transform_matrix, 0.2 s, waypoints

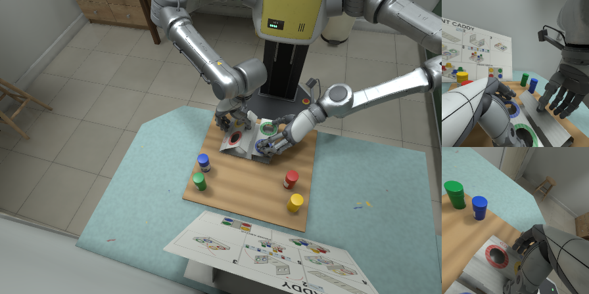R 626 -68 840, 0 33 -94, 1 -94 -33, 67, tips 11 6 133, 25 89 135, 6 89 136, -11 90 131. L 624 43 845, -3 -75 -66, -99 12 -9, 104, tips 9 10 133, 25 -111 135, 7 -112 135, -11 -114 131. Base. Camera 1075 78 1524, -45 -22 -86, -32 95 -7
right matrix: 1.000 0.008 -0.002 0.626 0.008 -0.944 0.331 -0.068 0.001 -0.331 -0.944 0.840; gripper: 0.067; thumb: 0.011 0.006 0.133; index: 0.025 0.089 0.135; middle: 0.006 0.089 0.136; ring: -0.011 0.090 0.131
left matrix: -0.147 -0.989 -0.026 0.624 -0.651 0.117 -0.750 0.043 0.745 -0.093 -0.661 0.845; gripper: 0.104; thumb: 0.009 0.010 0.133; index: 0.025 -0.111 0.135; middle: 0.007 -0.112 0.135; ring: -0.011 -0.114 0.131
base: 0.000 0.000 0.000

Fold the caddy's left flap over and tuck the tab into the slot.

right matrix: 1.000 0.011 0.001 0.627 0.011 -0.985 0.171 -0.072 0.003 -0.171 -0.985 0.829; gripper: 0.054; thumb: 0.013 0.019 0.134; index: 0.024 0.090 0.135; middle: 0.006 0.090 0.136
left matrix: -0.126 -0.991 -0.033 0.625 -0.653 0.108 -0.750 0.044 0.747 -0.073 -0.661 0.838; gripper: 0.102; thumb: 0.010 0.007 0.134; index: 0.025 -0.112 0.135; ring: -0.020 -0.111 0.132
